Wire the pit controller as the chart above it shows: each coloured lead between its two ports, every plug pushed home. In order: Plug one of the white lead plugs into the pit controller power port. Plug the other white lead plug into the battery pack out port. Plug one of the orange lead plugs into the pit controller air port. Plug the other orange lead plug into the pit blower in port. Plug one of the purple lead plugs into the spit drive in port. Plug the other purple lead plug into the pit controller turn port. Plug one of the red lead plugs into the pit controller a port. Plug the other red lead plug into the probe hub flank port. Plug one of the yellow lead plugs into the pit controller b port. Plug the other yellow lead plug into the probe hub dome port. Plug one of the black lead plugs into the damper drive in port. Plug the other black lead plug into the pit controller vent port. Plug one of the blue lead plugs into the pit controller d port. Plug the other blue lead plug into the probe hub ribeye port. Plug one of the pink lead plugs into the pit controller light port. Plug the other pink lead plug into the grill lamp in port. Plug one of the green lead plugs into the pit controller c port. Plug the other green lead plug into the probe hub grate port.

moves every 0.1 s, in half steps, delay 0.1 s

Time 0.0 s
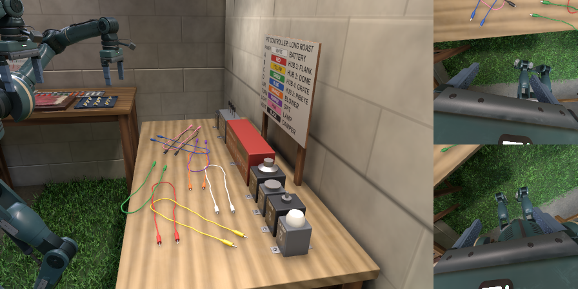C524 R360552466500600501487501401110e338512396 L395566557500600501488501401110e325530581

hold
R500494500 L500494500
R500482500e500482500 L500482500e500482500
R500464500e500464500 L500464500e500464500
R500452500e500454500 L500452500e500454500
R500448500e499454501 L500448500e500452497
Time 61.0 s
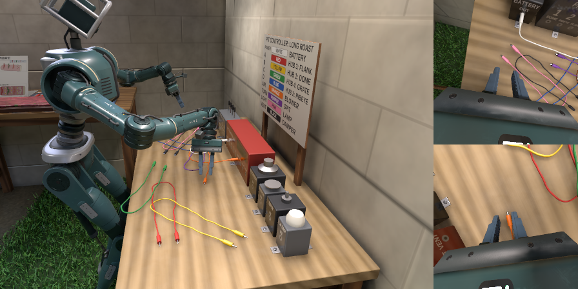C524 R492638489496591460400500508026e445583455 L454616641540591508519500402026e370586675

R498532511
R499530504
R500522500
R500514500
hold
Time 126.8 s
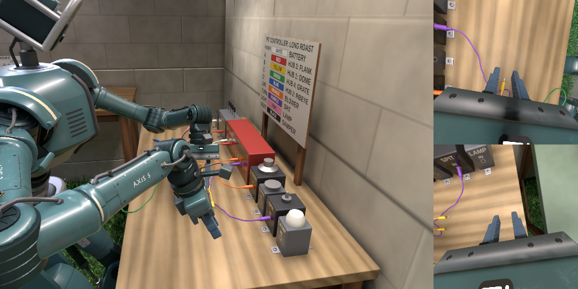C524 R503615384540591508520500402026e439566317 L491622440503591460400500492026e444595516

L498498479
hold
hold
hold
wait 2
B500505500
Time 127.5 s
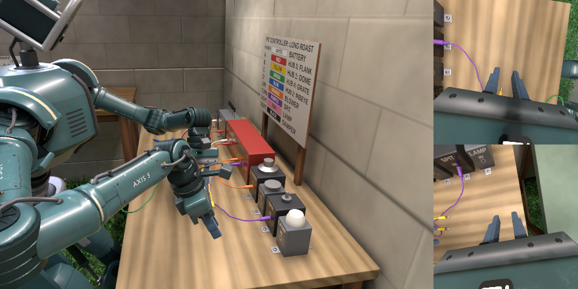C524 R503615384540591508520500402026e439566317 L491621434503591460400500493026e445594511

B500513500
B500521500
B500526500
B500529500
B500529500
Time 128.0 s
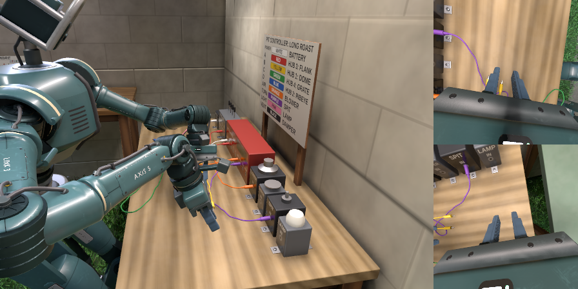C524 R501615392540591508520500402026e438566325 L489621441503591460400500493026e444594519

B500525500
B500519500
B500510499
hold
hold
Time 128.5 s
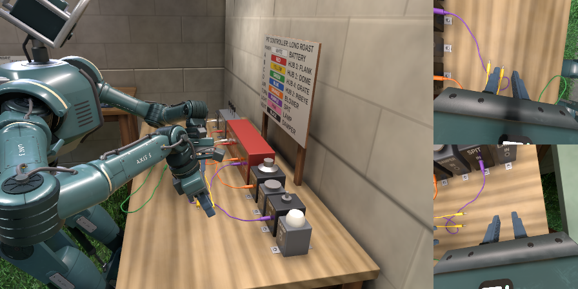C524 R499615403540591507520499402026e435566336 L487621453503591460400500493026e442594531

hold
hold
hold
hold
L500514503
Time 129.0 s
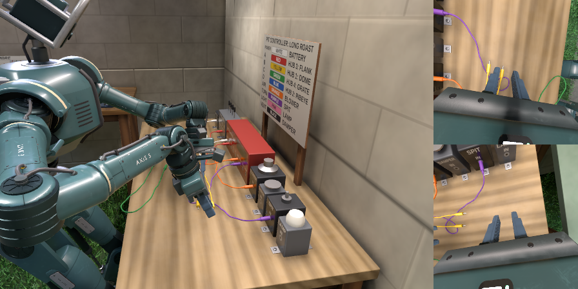C524 R499615403540591508520500402026e435566336 L487621452503591460400500493026e442594530

L499530504
L499550507
L500560508
L499552507
L500534506
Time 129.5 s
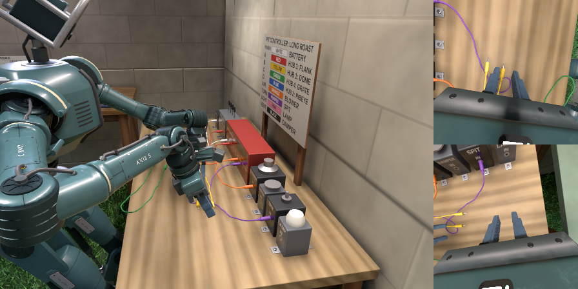C524 R499615403540591508520500402026e435566336 L487631454503592460400500493026e439599531

L500516503
L500506500
hold
hold
hold
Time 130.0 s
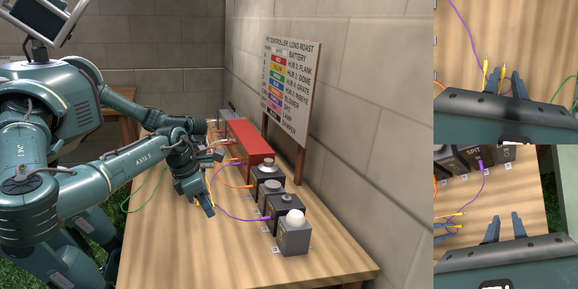C524 R499615403540591508519500402026e435566336 L487636455503592460400500493026e438600532

L500498500503498500500
L503498500506496500500
L504498498507496501500
L504500498507496501500
L503510500
L500520500
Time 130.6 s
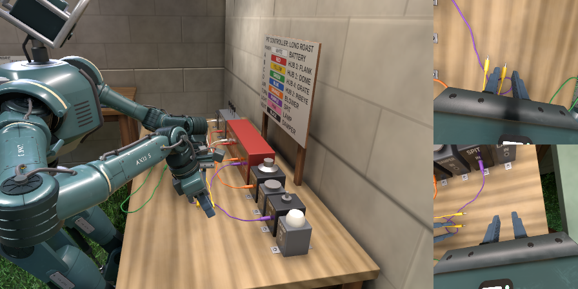C524 R499615403540591508519500402026e435566336 L487636454504593464400500490026e439599530

L500530500
L500534500
L500534500
L500530500
L500520500
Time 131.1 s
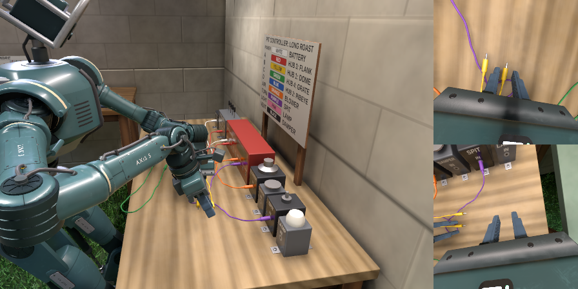C524 R499615403540591508520500402026e435566336 L487643454504594465401500490026e437602529

L500512500
L499506507
L499502513
L499500510
hold
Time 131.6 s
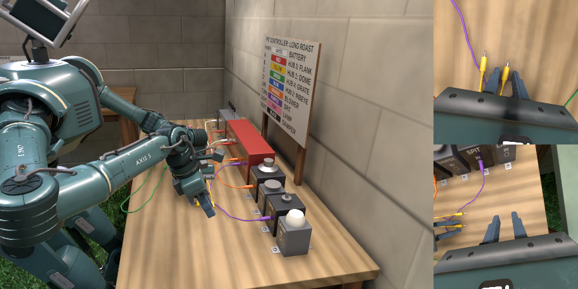C524 R499615403540591508520500402026e435566336 L487646456504593465400500490026e436603531

hold
L500500500501500501474
hold
L500500500500500500500
hold
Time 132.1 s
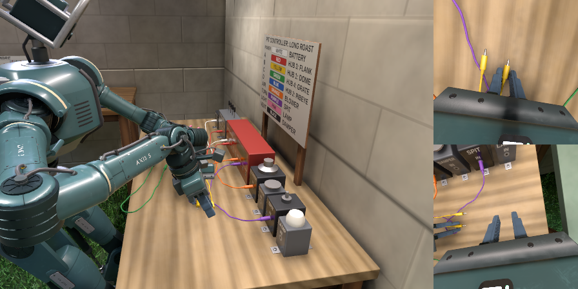C524 R499615403540591508519500402026e435566336 L487646456503594465400500490012e436603530

hold
hold
L500482500
L500460503500498500500
L500432508500488500500
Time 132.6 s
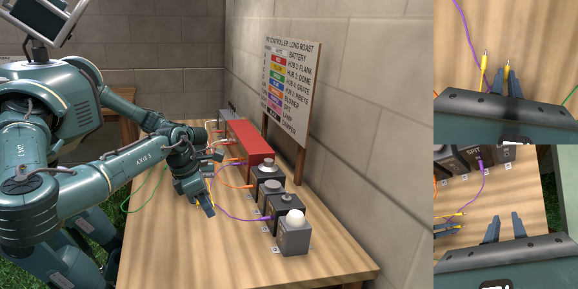C524 R499615403540591508520500402026e435566336 L487644456503594465401500490011e436603531

L501418520500478500500
L504438551499468501500
L511470582497460500500
L511492599497454500500
L510498600497452500500
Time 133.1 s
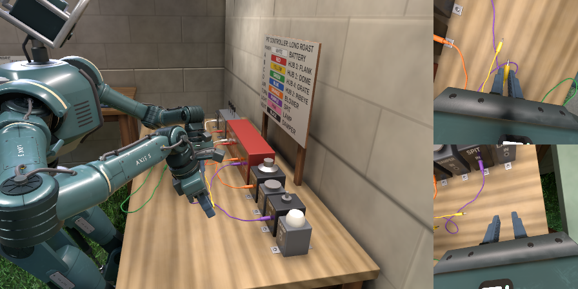C524 R499615403540591508520500402026e435566336 L489629469513593466407500463011e436600540

L510502597500450500500
L511502596500450500500
L514502596499448499500
L513502594499448499500
L513500594499446499500
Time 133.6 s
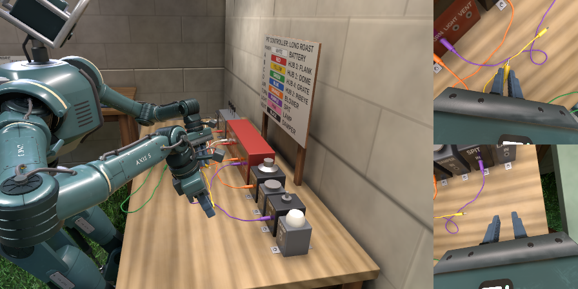C524 R499615403540591508520500402026e435566336 L492629495528592475434500425011e425602556

L513500594500446500500
L514502596500448500500e470492535
L514502596499448499500
L516500597500450497500
L517500601501452499500
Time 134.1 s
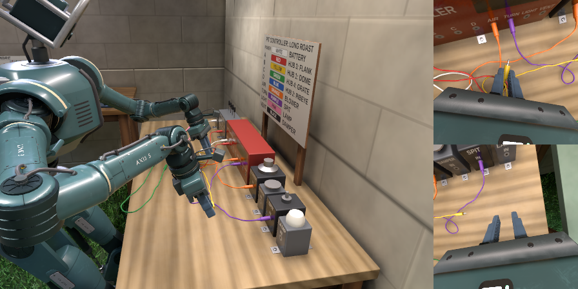C524 R499615403540591508520500402026e435566336 L495629521538592490478499403011e416601565

L517502604501454499500
L519506603501458499500
L531522587500466500500
L541536564500474500500
L541536536501486499500
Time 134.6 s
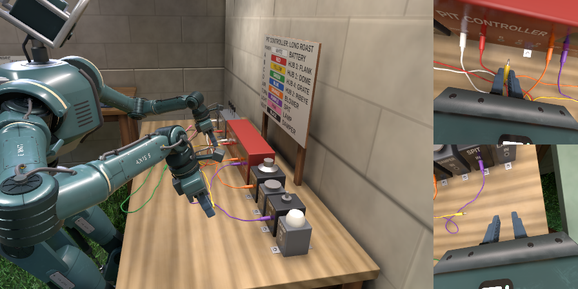C524 R499615403540591508519500402026e435566336 L503634548539592506517500401011e413600569

L532524513
L517512502
L506504500
hold
hold
hold
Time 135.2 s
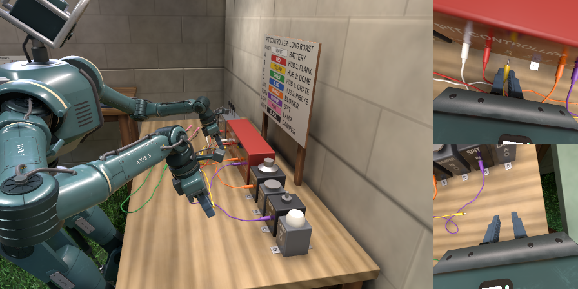C524 R499615403540591508520500402026e435566336 L507637550540591508519500402011e415600567

hold
L504500504500498500500
L507500510
L509500508500498500500
L507500504
L511498502
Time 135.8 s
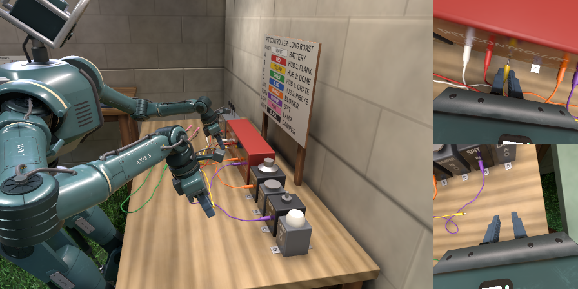C524 R499615403540591508520500402026e435566336 L508637551540591508520500402011e416600566

L516500504
L521500504
L524500504
L524500504
L524500504
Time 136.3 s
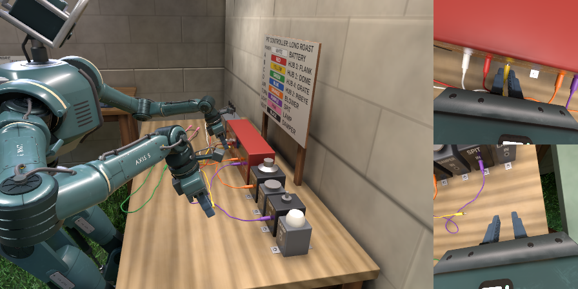C524 R499615403540591508520500402026e435566336 L512637552538592508520500402011e419599564

hold
hold
L506500500
L499500499
L496500499
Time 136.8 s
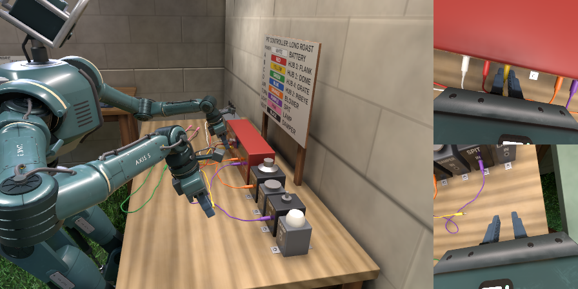C524 R499615403540591508519500402026e435566336 L513637552539592508520500402011e420598563

hold
hold
L501498499
L503500500500500500515
L503500500
L503500500
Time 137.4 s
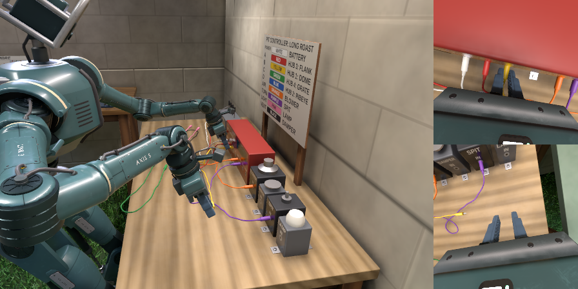C524 R499615403540591508519500402026e435566336 L513637552540591508520500402015e420599564

hold
L497498500
L489486498
L479472491500502500500
L474464467500514500500
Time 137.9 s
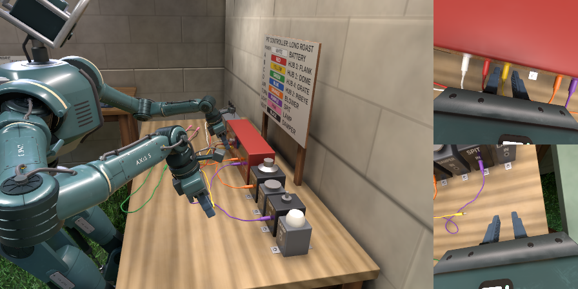C524 R499615403540591508519500402026e435566336 L513636552540591508520500402026e419599564

L473464441499528501500
L478476421500538500500e500496503
L485492408500542500500e507500496
L487500406500546500500
L489500407500548500500
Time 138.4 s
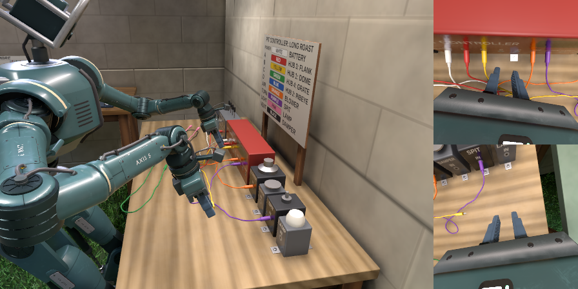C524 R499615403540591508519500402026e435566336 L506629536541591498495500400026e418598565

L490500408500550500500
L492502413500552500500
L492500413499554501500
L492500415499552501500
L492502413500552500500
